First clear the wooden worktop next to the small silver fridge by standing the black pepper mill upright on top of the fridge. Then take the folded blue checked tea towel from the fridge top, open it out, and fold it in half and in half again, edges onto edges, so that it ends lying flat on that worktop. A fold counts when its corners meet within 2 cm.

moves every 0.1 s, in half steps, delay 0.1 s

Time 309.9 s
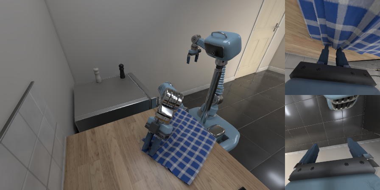C533 R628618583500600500409500458094e674599532 L503617329458578454573500432033e538607427

L493488511501500502504
L501482509499500503500
L507476505498500501504
L514472504498500501500
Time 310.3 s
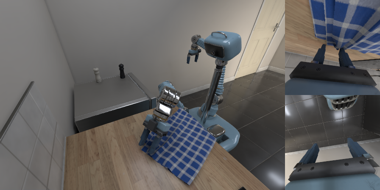C533 R628618583500600500409500458094e674599532 L502616331457578454573500432044e539606428

L513474502498500501500
hold
L504490500
hold
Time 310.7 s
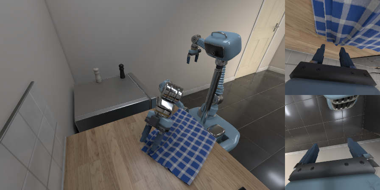C533 R628618583500600500409500458094e674599532 L504612332457577453573500432048e539606427

hold
hold
L499504494499496498494
L497512488496492498490
L495524484496490498500
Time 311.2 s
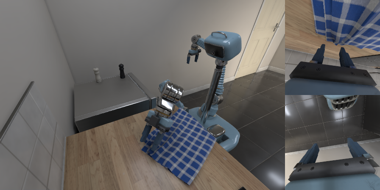C533 R628618583500600500409500458094e674599532 L504612331457577453574499432046e539606427

L496530486496492498500
L499528491
L502522496499498498500
hold
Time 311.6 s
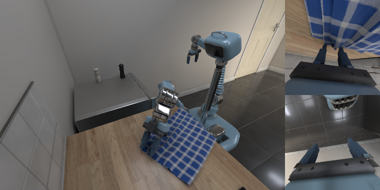C533 R628618583500600500409500458094e674599532 L502618329461577449577497436038e539605430

L502506499502500499490
L504506495
L505506493502500499490
L508506491
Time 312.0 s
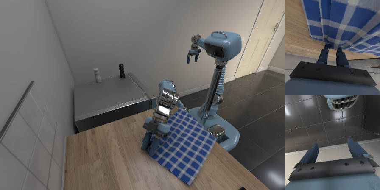C533 R628618583500600500409500458094e674599532 L503618329461577449577497436028e539605430

L508506491502500499490
L510506490
L508506491502500499495
L510506490502500499495
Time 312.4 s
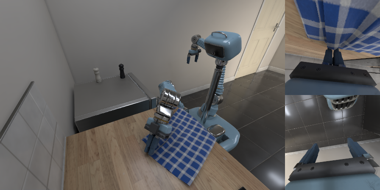C533 R628618583500600500409500458094e674599532 L504618327461577449577496437009e539606429

L508506491
L508506493
L504504495
L502496499502500499490
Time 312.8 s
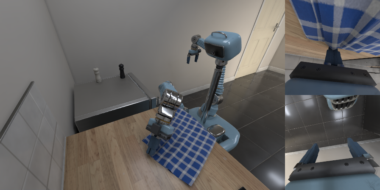C533 R628618583500600500409500458094e674599532 L506618326461577449577496436004e538606428

L499486503
L499478505
L499474505
L500482504
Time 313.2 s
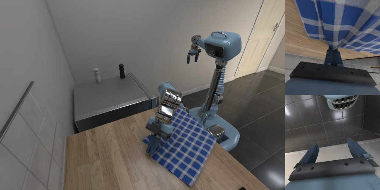C533 R628618583500600500409500458094e674599532 L506616327462577449577496436003e538607427

L501490502
hold
hold
hold
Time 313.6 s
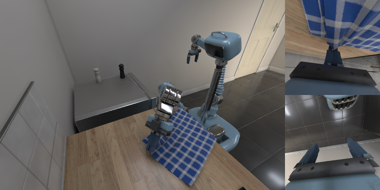C533 R628618583500600500409500458094e674599532 L505614327462577449577496436003e538607426

L505492516501504502500
L508486534504508502500
L510486550505512501500
L511496551507512500500
L510512538507510500500
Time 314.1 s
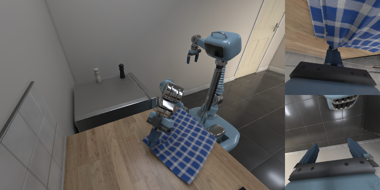C533 R628618583500600500409500458094e674599532 L506613333459578452574498433003e541604430

L511522524504508500500
L509528508
L505524501
L503516498
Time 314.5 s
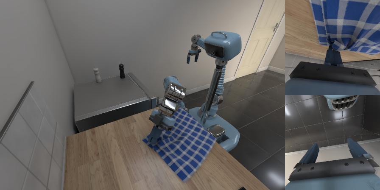C533 R628618583500600500409500458094e674599532 L508616338456579457570500429003e546600436

hold
L502506499
hold
hold
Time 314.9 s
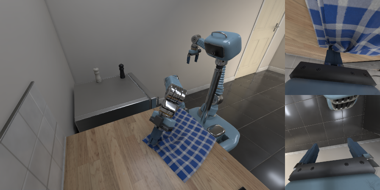C533 R628618583500600500409500458094e674599532 L508618338456578456570500429003e547599437

L516506504
L531506510503498498500
L546506515
L549506518505498497500
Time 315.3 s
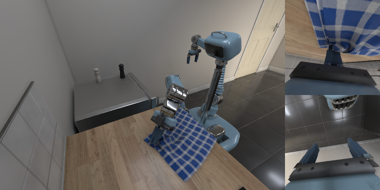C533 R628618583500600500409500458094e674599532 L512618339456579456571500429003e551598440

L552506518505498497500
L552506518
L550506519503498498500
L552506518505498497500
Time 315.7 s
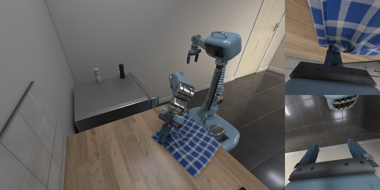C533 R628618583500600500409500458094e674599532 L520618343457579457571500430003e556596443

L552506518505496497500
L552506518
L547506517
L540506514503498498500e511496515
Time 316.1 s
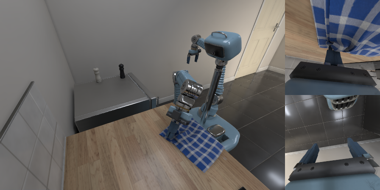C533 R628618583500600500409500458094e674599532 L529618346458580457572500431003e563594447

L526506508
hold
L502506499503500498500
hold
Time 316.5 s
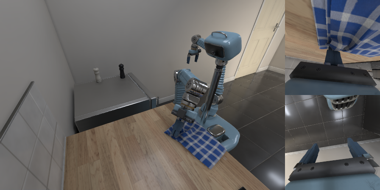C533 R628618583500600500409500458094e674599532 L535618349459580457573500431003e565593450

hold
hold
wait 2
L516506504502498499500
L530506512
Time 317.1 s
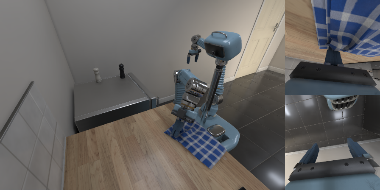C533 R628618583500600500409500458094e674599532 L535618349459581457573500431003e564593449

L544506521502496499500
L547506521
L549506520503496498500
L549506520503496498500
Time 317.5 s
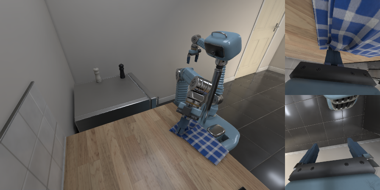C533 R628618583500600500409500458094e674599532 L542618352460580456574500432003e569593454

L550506522503494498500
L549506520
L546506520
L540506516503496501500e507500517
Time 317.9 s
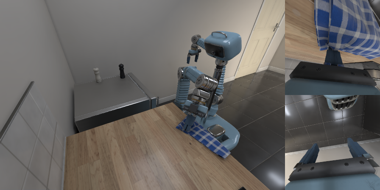C533 R628618583500600500409500458094e674599532 L551618357461581455575499434003e574593459

L525506511
hold
L502506499503500498500
hold
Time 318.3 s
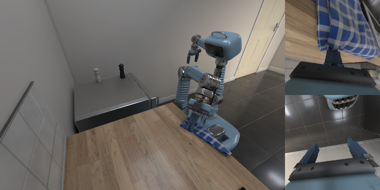C533 R628618583500600500409500458094e674599532 L555618359462580455576500435003e575593461

hold
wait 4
L488506491
L473506486
L460506479
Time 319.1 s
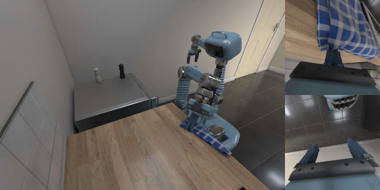C533 R628619583500600500409500458094e674599532 L554618358462581455576500435003e575593461

L454506476
L454506476
L452506477
L451506475
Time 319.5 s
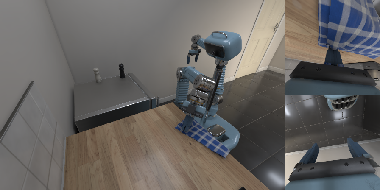C533 R628618583500600500409500458094e674599532 L547618355462581455576500435003e571593457

L448506474
L446506474
L441506474501500502500
L437506472499500503500
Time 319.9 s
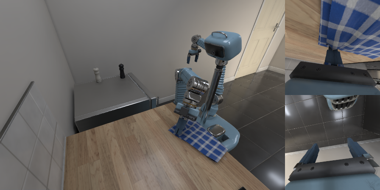C533 R628618583500600500409500458094e674599532 L538618350463581455576500435003e567593453

L435506468
L433506467
L431506468
L429506469499500503500
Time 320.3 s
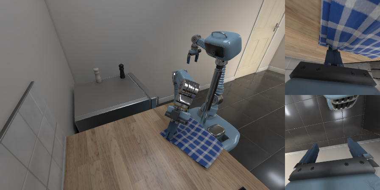C533 R628618583500600500409500458094e674599532 L526618345462581455576500435003e561594447

L429506469
L429506469498500504500
L428508468498500504500
L428508468496500505500
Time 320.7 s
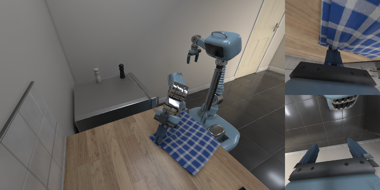C533 R628618583500600500409500458094e674599532 L513618340461579453576499435003e553597441

L428508468496500505500
L426506469497500506500
L426508469495500507500
L426508469493500508500
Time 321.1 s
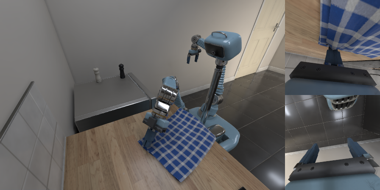C533 R628618583500600500409500458094e674599532 L500618335459577451576500435003e545601436

L426506469492500509500
L426506469492500509500
L427508470492500509500
L437508474492500507500
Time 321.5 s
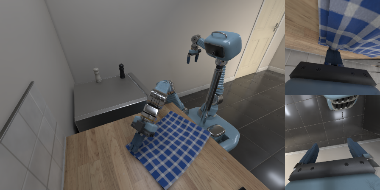C533 R628618583500600500409500458094e674599532 L485617329455570446577500436003e537606430

L446508478494502506500
L465508483496502505500
hold
hold
